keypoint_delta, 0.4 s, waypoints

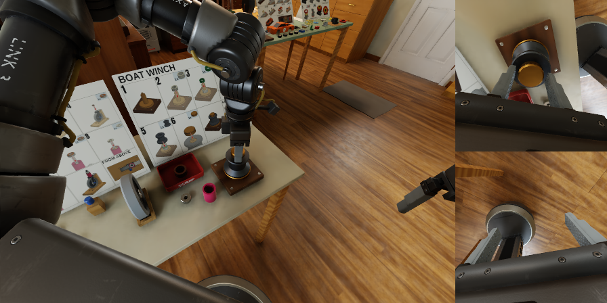R 414 349 146, 0 100 0, 95 0 -31, 110. L 30 394 359, 0 100 0, -1 0 -100, 51. Base. Head 18 48. Camera 1288, 0 74 67, 100 0 0

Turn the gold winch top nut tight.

R500500500 L500500500555500525444500473 E500500
